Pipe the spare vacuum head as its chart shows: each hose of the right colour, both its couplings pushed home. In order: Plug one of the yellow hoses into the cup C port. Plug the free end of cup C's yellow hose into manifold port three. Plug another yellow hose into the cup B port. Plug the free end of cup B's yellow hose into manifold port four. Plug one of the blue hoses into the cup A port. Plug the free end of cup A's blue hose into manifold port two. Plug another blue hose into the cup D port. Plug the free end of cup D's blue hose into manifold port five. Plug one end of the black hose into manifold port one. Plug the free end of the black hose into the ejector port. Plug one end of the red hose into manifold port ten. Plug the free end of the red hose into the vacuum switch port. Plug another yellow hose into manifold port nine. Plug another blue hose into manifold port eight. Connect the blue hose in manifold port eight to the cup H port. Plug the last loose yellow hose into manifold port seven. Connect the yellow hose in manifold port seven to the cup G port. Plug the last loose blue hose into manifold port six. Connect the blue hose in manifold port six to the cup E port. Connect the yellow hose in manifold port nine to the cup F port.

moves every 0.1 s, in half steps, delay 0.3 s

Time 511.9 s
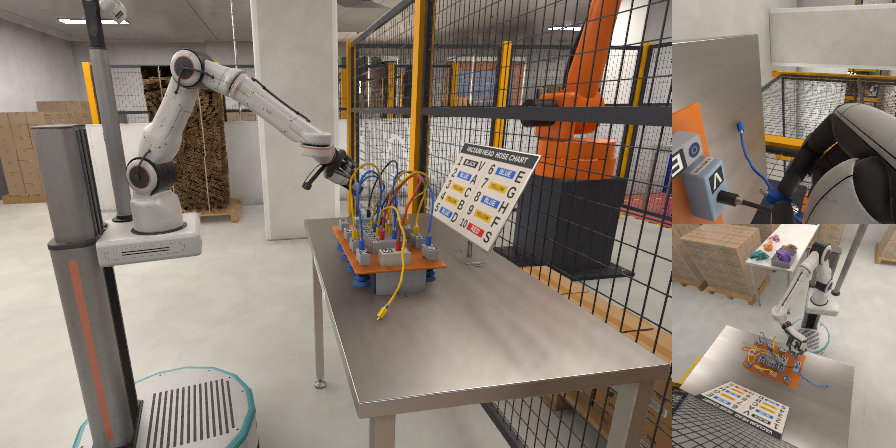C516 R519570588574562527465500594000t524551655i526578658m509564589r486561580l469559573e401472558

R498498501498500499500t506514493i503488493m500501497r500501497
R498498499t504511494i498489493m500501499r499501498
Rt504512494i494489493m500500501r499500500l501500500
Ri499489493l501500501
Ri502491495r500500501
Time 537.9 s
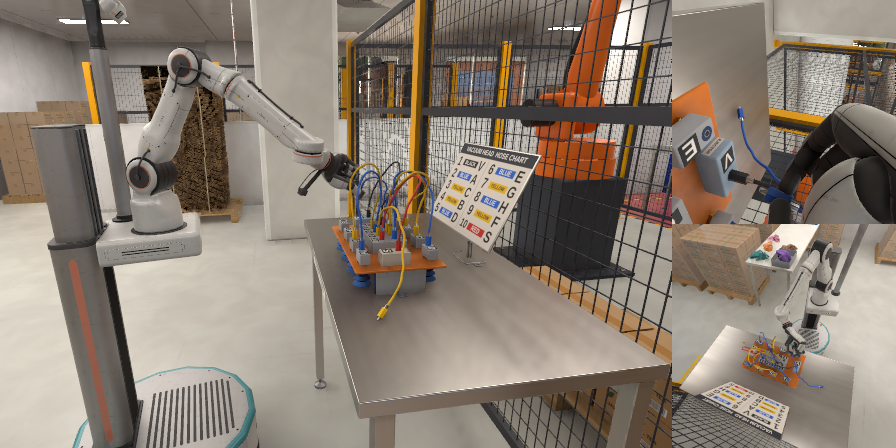C516 R523571584583554512484503599000t527551654i526580658m510564589r485562579l469560572e395469560

R510516480495534482500t502522488
R512516481497530482500
R512520481496526484500
R512524479497522489500
R512526481498516491500
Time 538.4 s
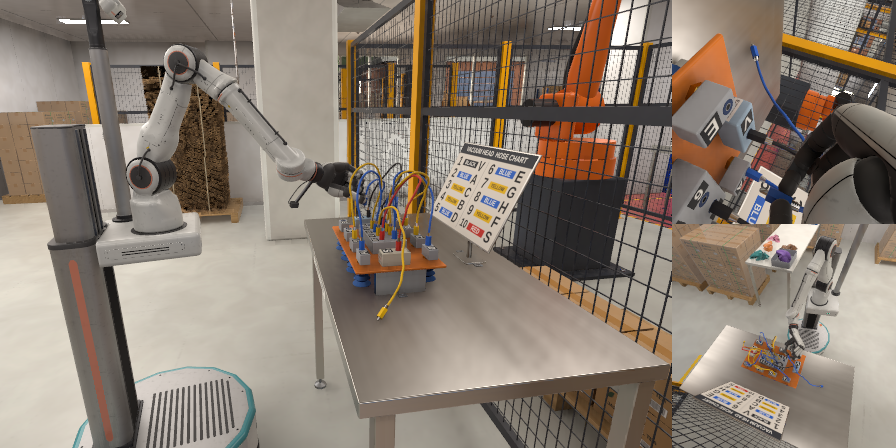C516 R527575577590539480519506598000t526551654i526580657m510564589r485562579l469560572e395469564

R508528486
R505526491
R500516494t503520490i505479487
Rt502516493i504483490m500501499r500500498l500500499
Rt501511495i503486493m500501498r500501498l500501498
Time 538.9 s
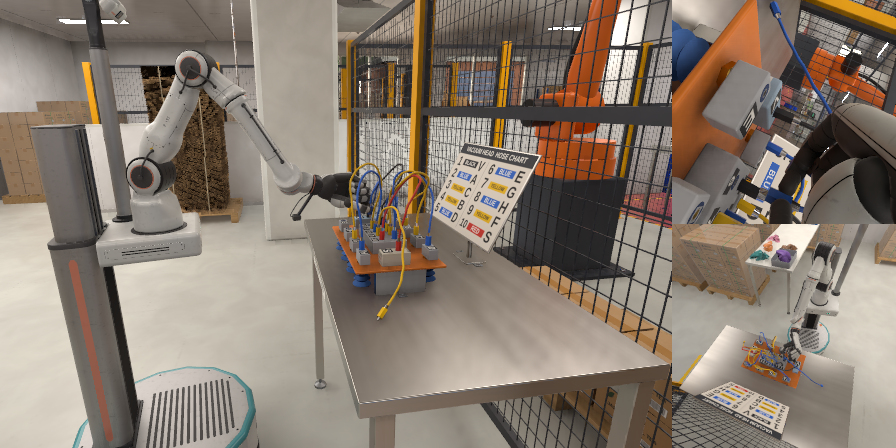C516 R530582572589532467533506594000t526551654i526580657m510564589r485562579l469560572e402473565

Rt500509496i500488493l500500499
Rt502510495m500499500
Rm500499501r500499501l501499501
Ri502490495
Rm500500501l501500501
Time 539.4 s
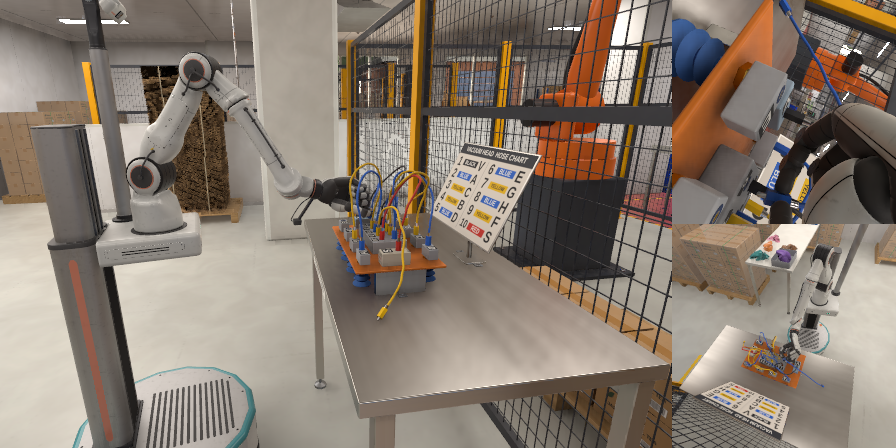C516 R530583571589531467533506594001t525550655i527579657m510565587r486562578l468560571e403473564

hold
hold
hold
hold
R499506502
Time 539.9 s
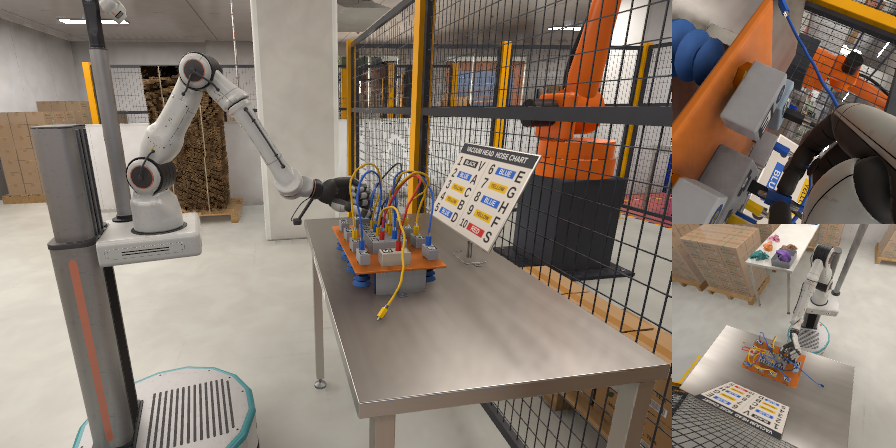C516 R531583571589531467533506594001t526550655i527579657m510564588r486561579l468560572e403473564

R501514504
R501514504
R499508502
R498506499
R496504499
